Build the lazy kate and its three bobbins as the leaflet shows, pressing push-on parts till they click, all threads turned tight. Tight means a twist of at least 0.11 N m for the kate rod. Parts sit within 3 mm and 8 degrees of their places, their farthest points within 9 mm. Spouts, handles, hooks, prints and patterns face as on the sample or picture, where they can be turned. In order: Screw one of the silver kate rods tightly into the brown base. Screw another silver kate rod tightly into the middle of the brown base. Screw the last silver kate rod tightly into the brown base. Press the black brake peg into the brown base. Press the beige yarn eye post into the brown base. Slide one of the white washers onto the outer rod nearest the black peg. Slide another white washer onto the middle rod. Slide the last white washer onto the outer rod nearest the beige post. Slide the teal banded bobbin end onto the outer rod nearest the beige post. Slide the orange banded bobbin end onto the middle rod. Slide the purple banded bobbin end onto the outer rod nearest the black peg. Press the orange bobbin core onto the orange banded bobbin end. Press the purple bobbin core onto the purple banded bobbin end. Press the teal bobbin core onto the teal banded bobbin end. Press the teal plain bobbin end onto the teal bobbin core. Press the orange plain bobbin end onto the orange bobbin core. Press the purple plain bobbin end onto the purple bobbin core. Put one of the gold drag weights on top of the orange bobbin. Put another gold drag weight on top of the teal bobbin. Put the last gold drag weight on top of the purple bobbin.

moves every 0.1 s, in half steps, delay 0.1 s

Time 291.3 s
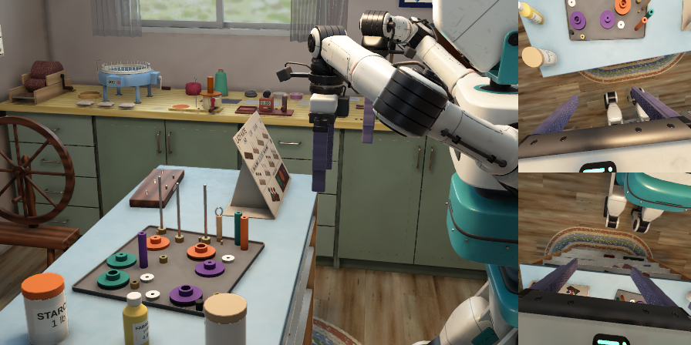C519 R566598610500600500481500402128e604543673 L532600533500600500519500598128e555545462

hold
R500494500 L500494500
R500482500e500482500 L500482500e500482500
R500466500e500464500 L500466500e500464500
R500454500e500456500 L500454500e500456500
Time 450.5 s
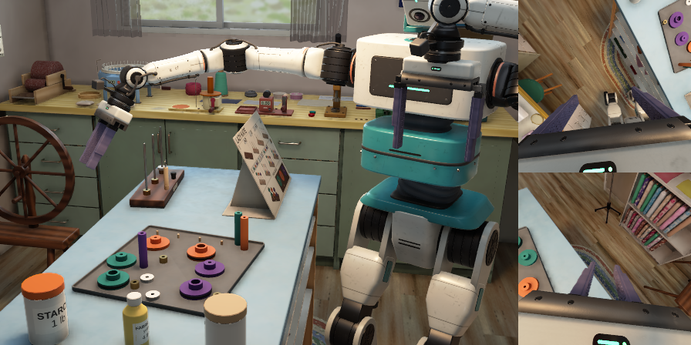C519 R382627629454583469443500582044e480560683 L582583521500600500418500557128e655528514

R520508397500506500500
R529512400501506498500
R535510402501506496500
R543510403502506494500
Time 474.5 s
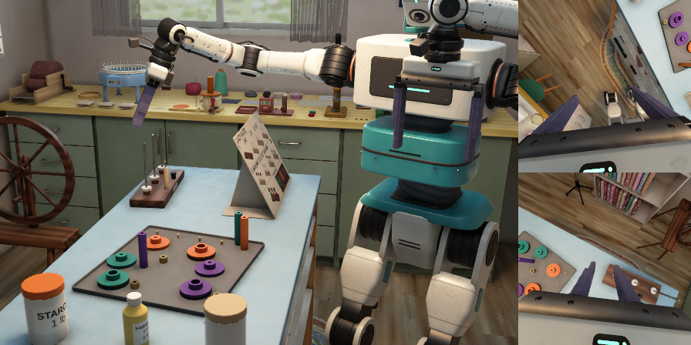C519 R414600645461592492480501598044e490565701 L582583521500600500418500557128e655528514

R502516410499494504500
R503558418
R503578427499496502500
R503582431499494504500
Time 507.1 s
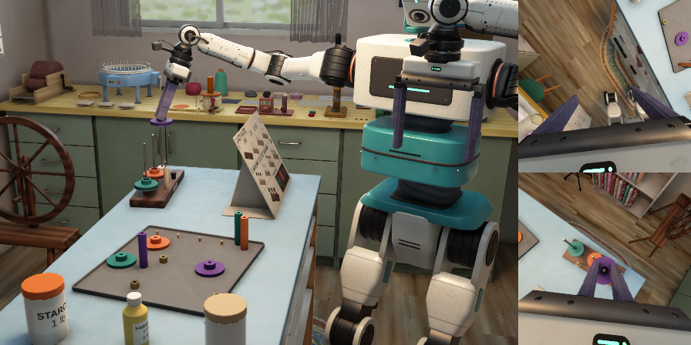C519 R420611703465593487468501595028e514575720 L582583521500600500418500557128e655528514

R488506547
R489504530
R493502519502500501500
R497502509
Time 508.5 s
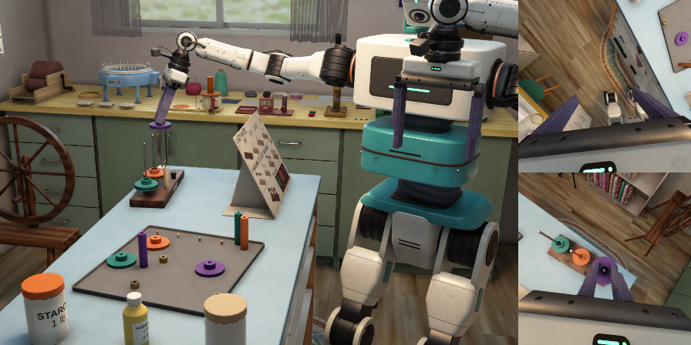C519 R417618714465593488468500595028e513574720 L582582521500600500418500557128e655528514

R499572502e509528499
R499584504e511526500
R501588504e509524499
R501580504e508526496
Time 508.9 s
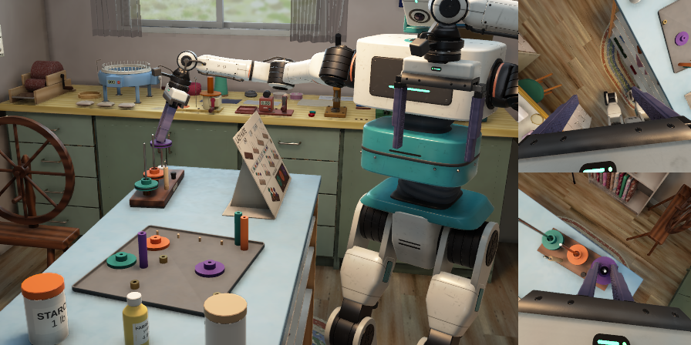C519 R417634714465593488468500595028e515579720 L582583521500600500418500557128e655528514

R501570504
R501550504
R501532504
R501518504
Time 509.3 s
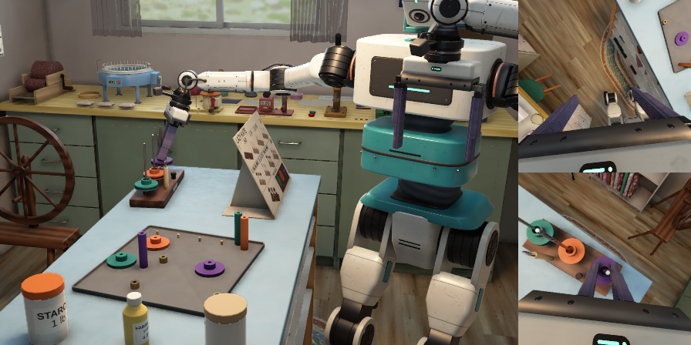C519 R417648714465593487468500595028e516584719 L582583521500600500418500557128e655528514

R500510506502500501515
R500506506
hold
hold
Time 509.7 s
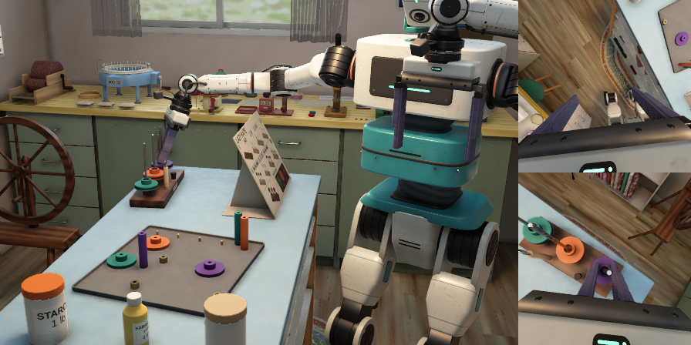C519 R417650714464593488467500594032e516584719 L582583521500600500418500557128e655528514

hold
R501498498500500500500
R501498498
hold
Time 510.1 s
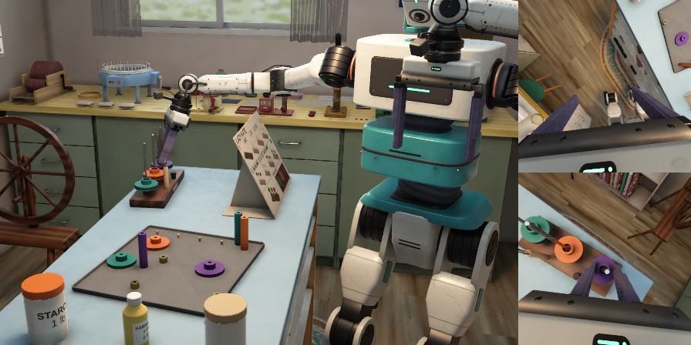C519 R417650715464593488467500595043e516584719 L582583521500600500418500557128e655528514

hold
R500482500
R500460500
R500434500e499486504
R500412500e497482503
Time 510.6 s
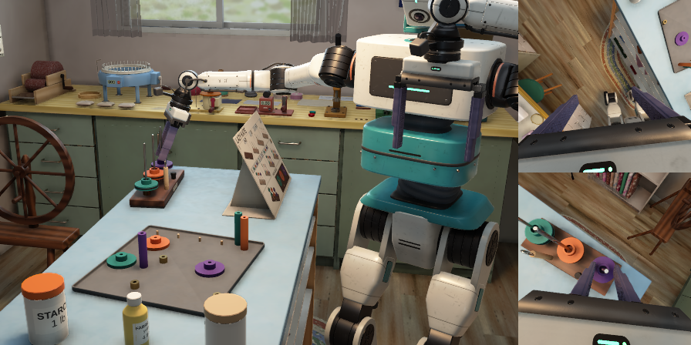C519 R417646715464593488468500595043e516583719 L582582521500600500418500557128e655528514

R499400497e490472503
R502400494501498498500e487466502
R510410472500490500500e491476501
R519426445500480500500e497486501
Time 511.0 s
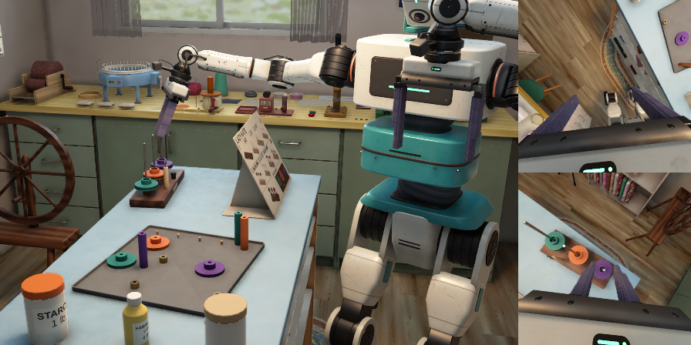C519 R417625714465593488467500594043e515577720 L582583521500600500418500557128e655528514

R529460423500472500500e505496504
R537490407500468500500e511510504
R542506400501464498500
R542512398499464497500
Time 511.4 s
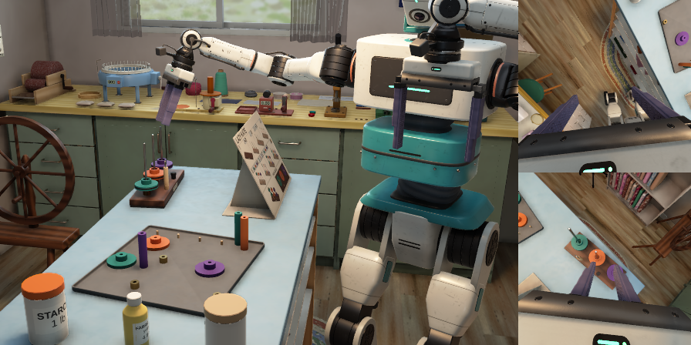C519 R424614698467593482449499586043e516576721 L582583521500600500418500557128e655528514

R544516399498464499500e503512499
R545518401498464499500
R545520401498464499500
R547520402498464499500e491504495
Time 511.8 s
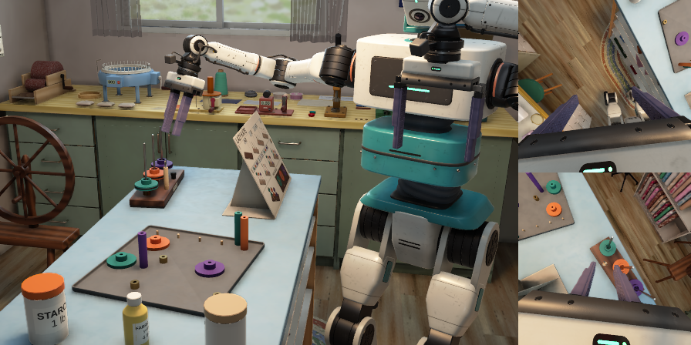C519 R433617676474593474428499569043e517578721 L582583521500600500418500557128e655528514

R549518403498464499500e486506491
R548516405498464499500e481500489
R552516406498464499500e477494488
R554516407498464499500e475492487
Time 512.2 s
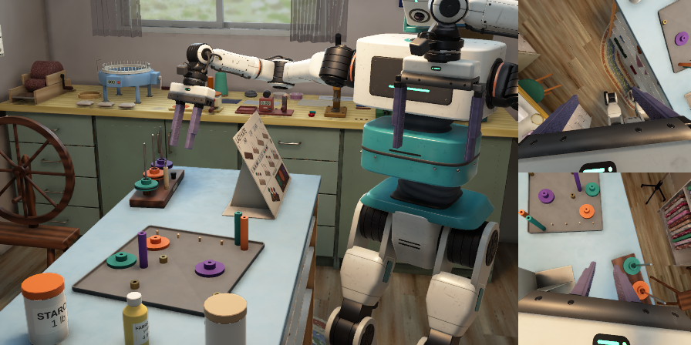C519 R444621654482593467411499546043e514578719 L582582521500600500418500557128e655528514

R553516409498464499500e468486482
R553514409498464499489e463486478
R555516409500464500500e460486475
R557516410500464500500e454480469
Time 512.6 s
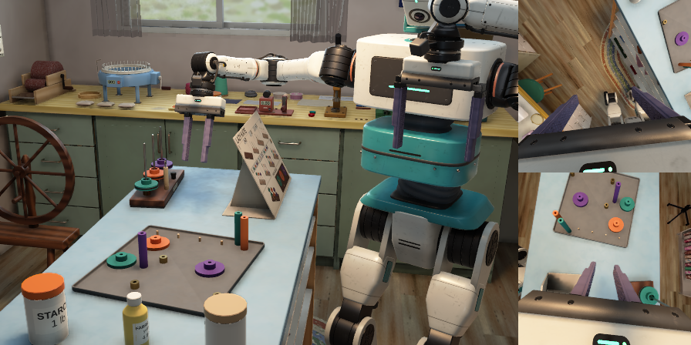C519 R456625633492593464402500520043e508576716 L582583521500600500418500557128e655528514

R558516412498464499500e454478467
R560518415499464497500
R560520415498466499500
R562526416498466499500
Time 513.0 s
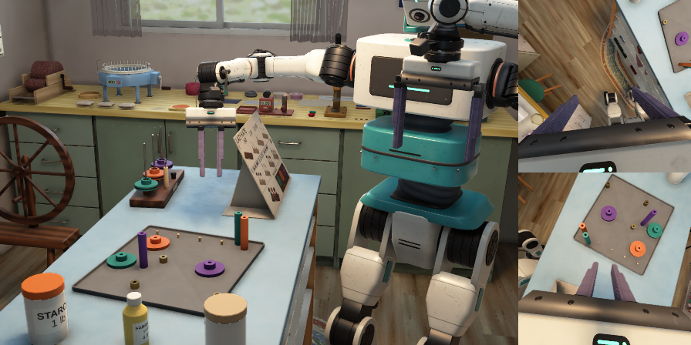C519 R469629613503593463400500492032e496570707 L582582521500600500418500557128e655528514

R561526418498466499500
R560526421500466500500
R552526431500470500500
R543522443498476499500
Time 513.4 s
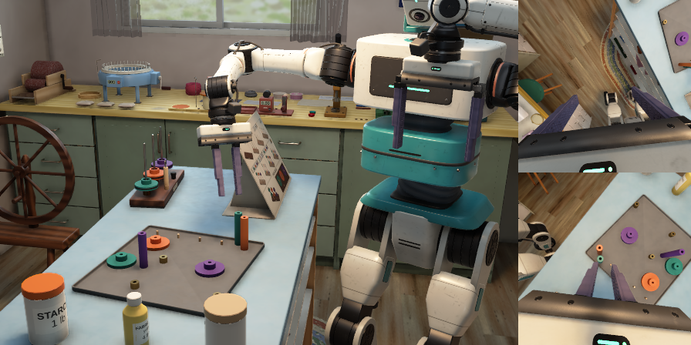C519 R483635595513593466406500466032e484562692 L582583521500600500418500557128e655528514

R531514460498484499500
R519508475498490499500
R510504484498494499500
R505502491
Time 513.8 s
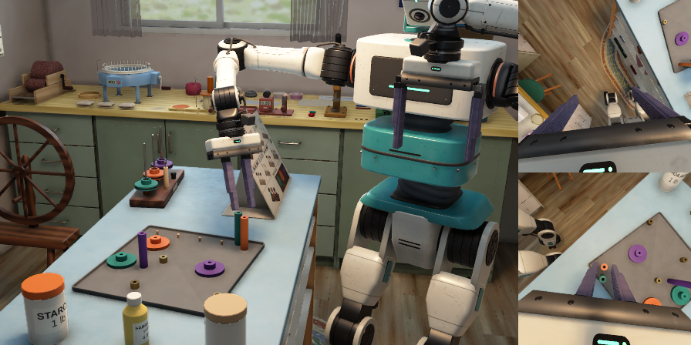C519 R491639586518593467412500453032e479559681 L582583521500600500418500557128e655528514

R501500496500498500500
hold
R500500500
hold
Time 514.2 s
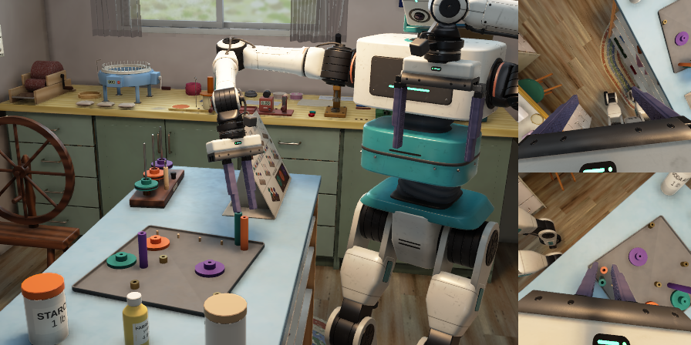C519 R491639584518593468413500451032e478559679 L582582521500600500418500557128e655528514

hold
R500518500
R500536500e498498495
R500550500
R500554500
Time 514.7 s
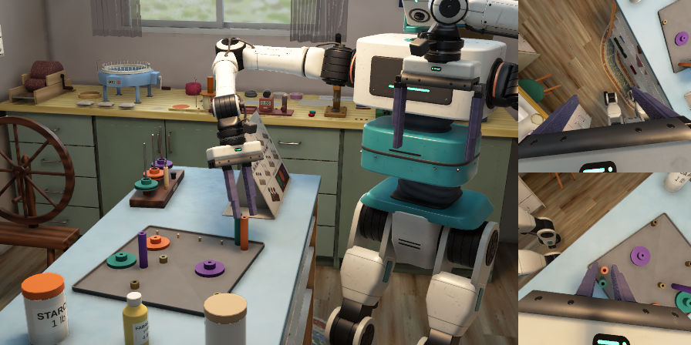C519 R491644584518593467413500452032e478559678 L582582521500600500418500557128e655528514

R500546500
R500530500
R500518500
R500510500
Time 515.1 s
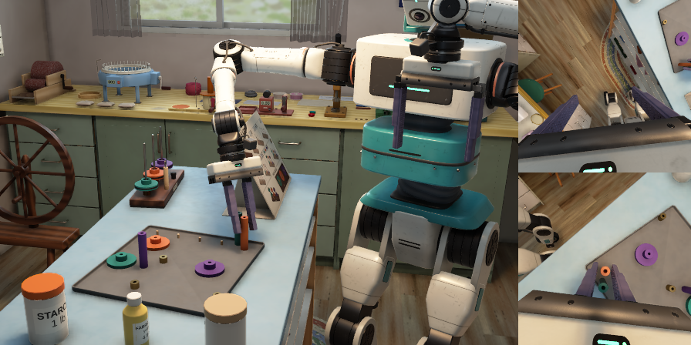C519 R492653584519593468413501451032e477560675 L582583521500600500418500557128e655528514

R500506500
hold
hold
R500498500499500502468
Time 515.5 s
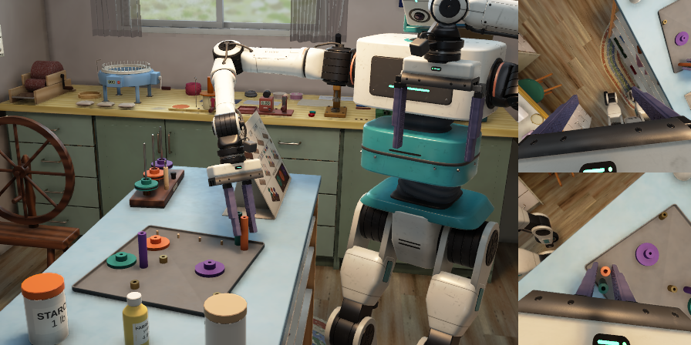C519 R492654584518593468413500451032e477560675 L582583521500600500418500557128e655528514

hold
hold
hold
hold
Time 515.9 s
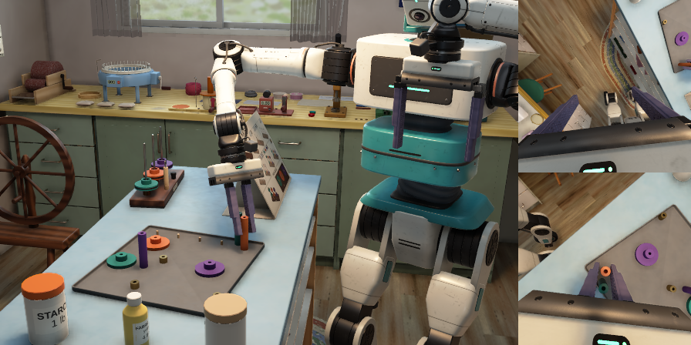C519 R492654584518593467413499452017e477560675 L582583521500600500418500557128e655528514

hold
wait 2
R500484500
R500462500
R500434500
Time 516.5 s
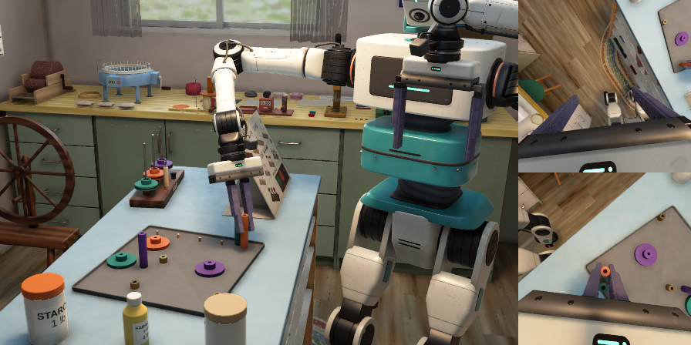C519 R492652584518593467413500452017e477560675 L582583521500600500418500557128e655528514

R499414502
R492406512501506498500
R481410525501512498500
R464432549500520500500
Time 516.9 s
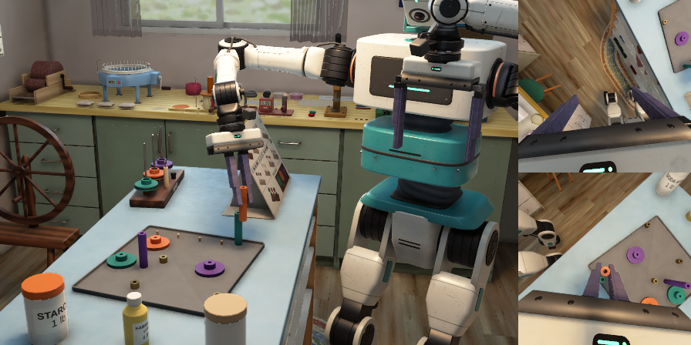C519 R490633586517593466411500455017e479559682 L582583521500600500418500557128e655528514

R448456569500530500500
R443472577501534498500
R440480579502536501500
R438484580502536501500e549534560
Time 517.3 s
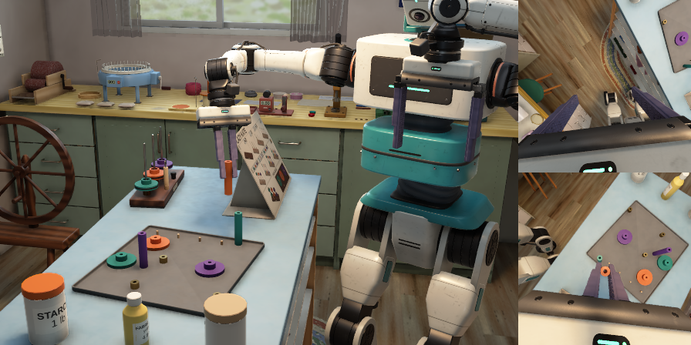C519 R479623601509592463403500476017e488564698 L582582522500600500418500557128e655528514

R437484582502536501500e548534551
R439484582500536500500e545532539
R439484582500536500500e543526534
R437484582502536501500e537522528
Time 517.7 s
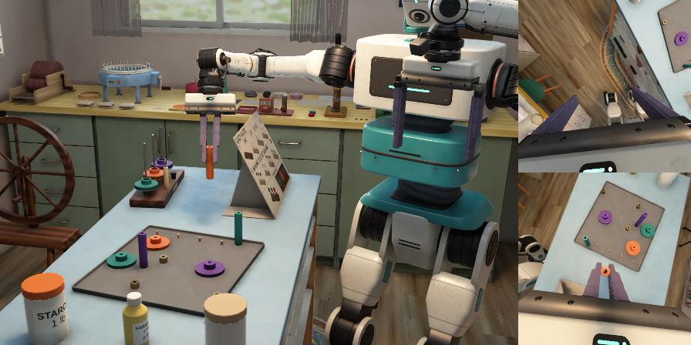C519 R465619620499592462400500504017e499571710 L582582522500600500418500557128e655528514

R440484581502536501500e533518522
R440484581502536501500e528514518
R439482582502536501500e523510514
R438480584502536501500e518506510
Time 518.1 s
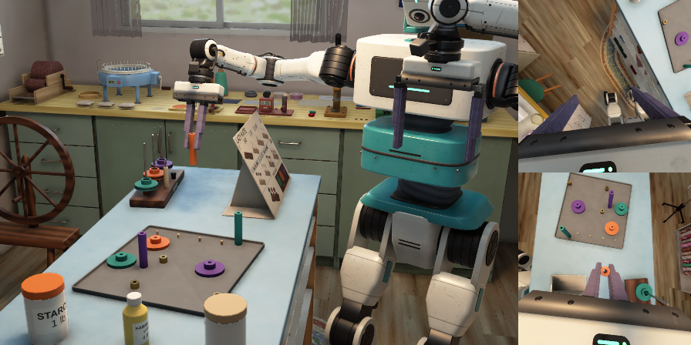C519 R452615638488593464405500531017e507576715 L582583521500600500418500557128e655528514

R439476582502536501500e514502509
R441476583502536501500e505500504
R441474583502536501500e503496503
R439476582502536501500e496494499
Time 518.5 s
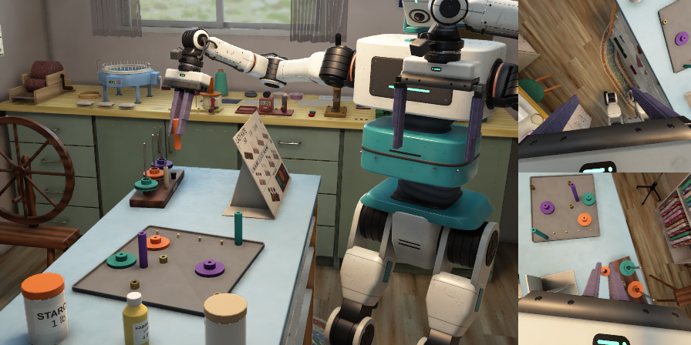C519 R438610657479593469417500556017e509577717 L582583521500600500418500557128e655529514

R438482584502536501500e496494499
R440488585501536503500e492492497
R442492581501534503500e489494494
R449496571502530501500
